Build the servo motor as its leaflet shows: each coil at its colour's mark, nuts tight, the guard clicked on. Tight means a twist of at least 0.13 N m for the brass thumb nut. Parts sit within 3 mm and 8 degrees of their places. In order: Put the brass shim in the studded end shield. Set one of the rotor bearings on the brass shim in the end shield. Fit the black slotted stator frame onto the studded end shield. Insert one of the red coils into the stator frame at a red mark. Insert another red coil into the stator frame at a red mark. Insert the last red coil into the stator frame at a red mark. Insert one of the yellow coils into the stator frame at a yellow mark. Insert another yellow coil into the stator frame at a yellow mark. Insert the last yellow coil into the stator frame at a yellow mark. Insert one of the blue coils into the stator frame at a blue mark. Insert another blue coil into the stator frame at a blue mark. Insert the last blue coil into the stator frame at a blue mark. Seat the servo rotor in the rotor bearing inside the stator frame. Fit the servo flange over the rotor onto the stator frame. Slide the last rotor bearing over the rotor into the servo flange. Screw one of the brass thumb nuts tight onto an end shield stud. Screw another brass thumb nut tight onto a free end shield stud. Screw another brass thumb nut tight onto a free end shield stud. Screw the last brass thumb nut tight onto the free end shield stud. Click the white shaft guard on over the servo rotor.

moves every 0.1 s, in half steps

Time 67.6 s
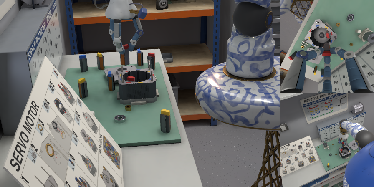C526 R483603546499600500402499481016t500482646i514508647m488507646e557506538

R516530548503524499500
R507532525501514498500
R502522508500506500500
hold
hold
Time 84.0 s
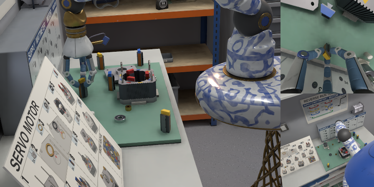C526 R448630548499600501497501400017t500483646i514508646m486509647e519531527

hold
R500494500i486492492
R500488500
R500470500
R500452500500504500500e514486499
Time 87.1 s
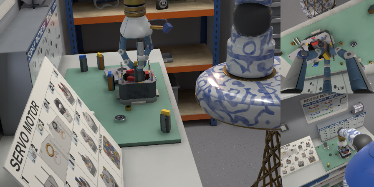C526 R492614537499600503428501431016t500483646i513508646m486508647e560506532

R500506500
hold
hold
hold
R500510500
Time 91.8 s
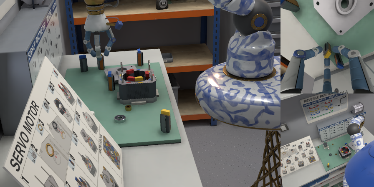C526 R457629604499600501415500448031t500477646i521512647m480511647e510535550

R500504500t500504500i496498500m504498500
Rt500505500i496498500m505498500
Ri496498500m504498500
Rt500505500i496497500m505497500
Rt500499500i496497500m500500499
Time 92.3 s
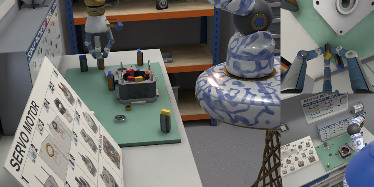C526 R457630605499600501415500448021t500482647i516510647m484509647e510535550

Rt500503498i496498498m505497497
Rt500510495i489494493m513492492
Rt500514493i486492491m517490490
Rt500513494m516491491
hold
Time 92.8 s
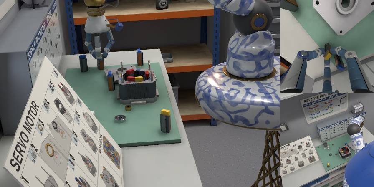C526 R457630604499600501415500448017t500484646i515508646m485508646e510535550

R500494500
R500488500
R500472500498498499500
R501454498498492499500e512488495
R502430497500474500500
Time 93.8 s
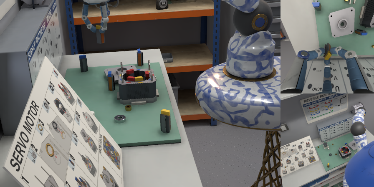C526 R460603599499600501453501412017t500484646i514508646m485508646e525521549

R530478427498420499500e554460478
R535492419498414499500m521488487e560462484
R536496417500412500500
R536496417500414500500
R537498415499414497500
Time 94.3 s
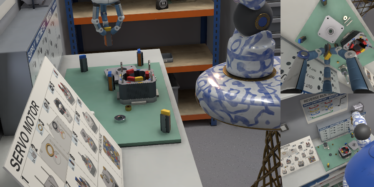C526 R469599576498600501536502407017t500485646i514508646m486508646e541510545

R537500413499414497500
R539502409500416500500
R540508410500420500500
R535520423498436499500
R524532442498452499500
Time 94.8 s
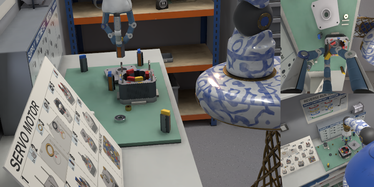C526 R479601553499600501590502456017t500485646i514508646m486508646e554506545

R515540467498468499500
R509540484498480499500
R503524495500490500500
R500508500
hold
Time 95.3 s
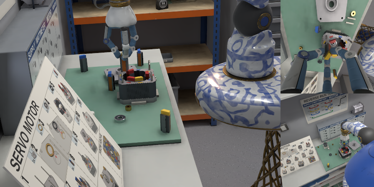C526 R481609548499600501596501472017t500485646i514508646m486508646e553506544

hold
R500502500
R502508501499502502500
R502512501
R499512502
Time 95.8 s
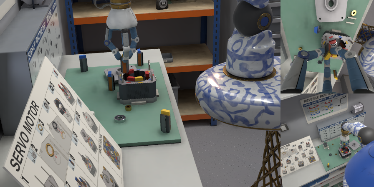C526 R481611548498600500596502471017t500485646i514508646m486508646e552506544

R500512500
R500512500
R500510500
R500510500
hold
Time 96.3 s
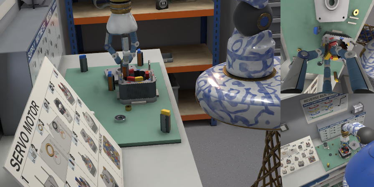C526 R481614548498600500596502471017t500485646i514508646m486508646e550507543

hold
hold
R500510500
R500520500e488506489
R500522500
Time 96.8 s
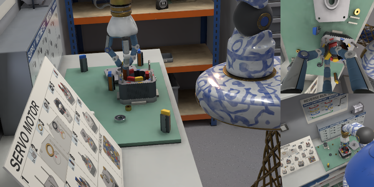C526 R481617548498600500596502471017t500485646i514508646m486508646e549508542

R500516500
R500510500
hold
hold
R502498501
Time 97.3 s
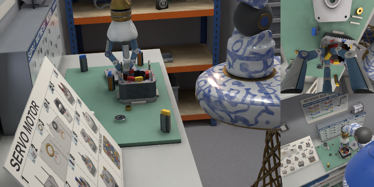C526 R481620548498600500596502471017t500485646i514508646m486508646e547508541

hold
hold
R500500500t500508496i489494495m511494495
Rt500499500i499500500m501500500
R500500500i501500500m499500500
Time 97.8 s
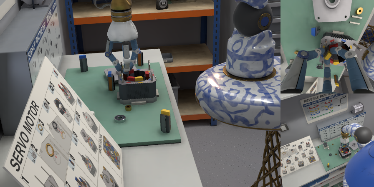C526 R481620548498600500596502471019t500483646i515509646m484509647e547508542

R500500500t500499500i501501500m499501500
Rt500499499i501501499m499501499
R500496500t500497499i502501499m498501499
R500484500t500491500i508504500m493504500
R501470498t500490501i508504501m492504501
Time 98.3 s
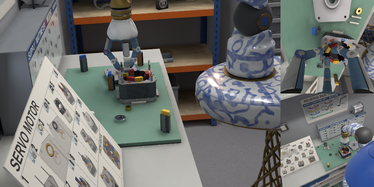C526 R481618548498600500596502471030t500477646i520511646m480511646e548508542

R509468484500496500500
R517474466500492500500
R527482442500488500500m498501500
R536490422500482500500i501501500
R542496411501476498500
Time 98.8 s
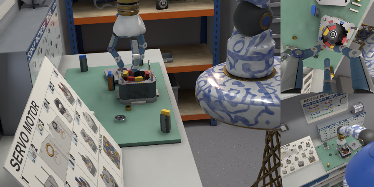C526 R488612534497600500598503483040t500472647i524514647m475514647e556505543

R544498408499474497500
R545498406498472499500
R545500406498472499500
R545500406499472497500
R545500406499472497500
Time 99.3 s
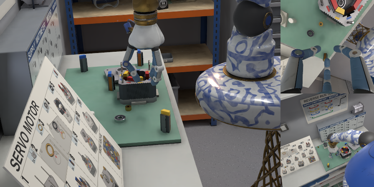C526 R500612508499600500600501508041t500472647i525514647m475514647e561505540

R544506408498474499500
R542514416498476499500
R532524433498482499500
R523534453498488499500
R512542475498492499500e487510467
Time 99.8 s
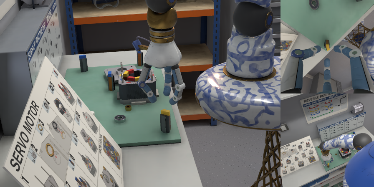C526 R508619490499600500597501526041t500472647i525514647m475514647e559506533

R505542491
R501524498
hold
R499500502
hold
hold
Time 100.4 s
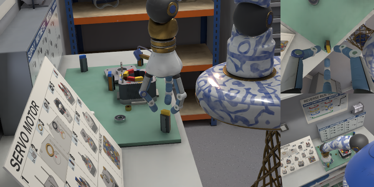C526 R509623489499600499596501526041t500472647i525514647m475514647e557508529

hold
R500514500t500505500i496498500m505498500
R502530501
R501532503t500505500i496498500m505497500
R499524502t500505500i496497500m505497500
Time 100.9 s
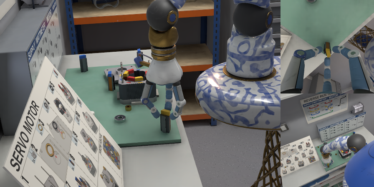C526 R509629489499600499596501526031t500477647i521512647m480512647e555509527

R500512500t500505500i496497500m505497500
Rt500505500i496497500m505497500
Rt500505500i496498500m505497500
Rt500505500i495498500m505497500
Rt500503499i496498499m505497498
Rt500509495i488493493m513492492
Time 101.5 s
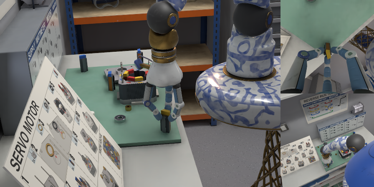C526 R509629489499600499596501526021t500482647i517510647m484509648e554509526

Rt500515492i481489488m520488487
Rt500517490i479488486m522487485
Rt500517491i480490488
Rt500512494i487494493m514489491
Rt500511495m513489492
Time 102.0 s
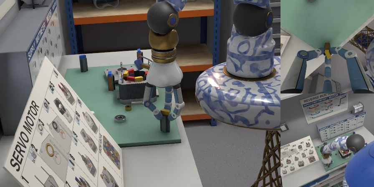C526 R509630489499600499596501526018t500483646i515508645m487510646e554509526

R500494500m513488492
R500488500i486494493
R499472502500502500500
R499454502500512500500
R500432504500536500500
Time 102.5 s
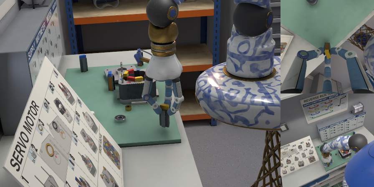C526 R509626490499600499597501525018t500483646i514509645m486509647e557508529

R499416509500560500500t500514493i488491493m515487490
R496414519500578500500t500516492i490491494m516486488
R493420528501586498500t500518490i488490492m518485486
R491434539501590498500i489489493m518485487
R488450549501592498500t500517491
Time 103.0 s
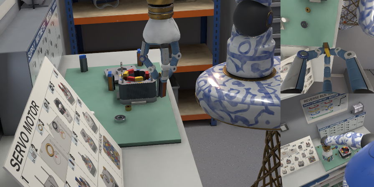C526 R507603496498600499589501455004t500489643i509506643m493502642e566504541

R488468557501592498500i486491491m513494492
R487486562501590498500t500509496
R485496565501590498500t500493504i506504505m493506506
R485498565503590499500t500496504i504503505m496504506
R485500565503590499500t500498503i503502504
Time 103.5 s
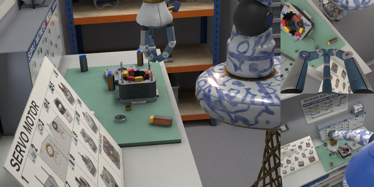C526 R504599512499600499525500403005t500488645i509505645m492504645e570503548

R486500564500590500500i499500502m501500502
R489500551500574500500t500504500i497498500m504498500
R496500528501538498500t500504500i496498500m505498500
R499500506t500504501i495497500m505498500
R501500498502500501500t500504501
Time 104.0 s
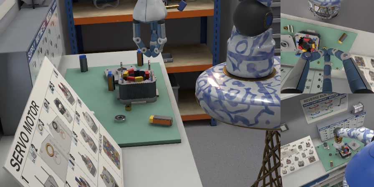C526 R502599523499600499474499403001t500491646i508504647m493504647e571502550

Rt500505500
R500498500t500505497i493496496m507496496
Rt500505497
Ri493496496
Rt500500499i499499499m501499499
Ri500500499m495503500
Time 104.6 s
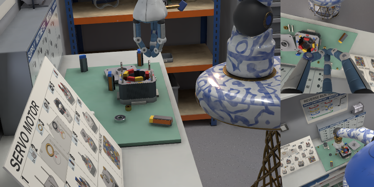C526 R502599523499600500475500403000t500492647i507504648m493504648e571502551

hold
Rt500501500i500500499m489506504
Rm489506504
Rm489506504
Rm489507503
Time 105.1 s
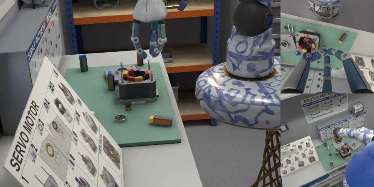C526 R502599523499600500475500403010t500492647i508504647m482510651e571502551

Rm489507503
Rm489507502
Rm488507502
Rm489506501
Rm490506500
